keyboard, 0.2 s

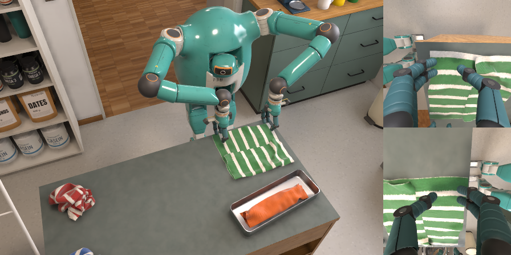R 125 1199 990, 3 100 -3, -32 4 95, 38, tips 0 -28 145, 12 27 147, -12 27 146. L 357 1200 1060, 0 100 -4, 32 -4 -95, 38, tips 0 28 145, 12 -27 146, -12 -26 146. Base. Camera 2101, -1 76 66, 100 1 0

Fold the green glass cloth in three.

R> a4 f3 w7 i1 j1 x1 L> a2 f3 w6 i1 x1
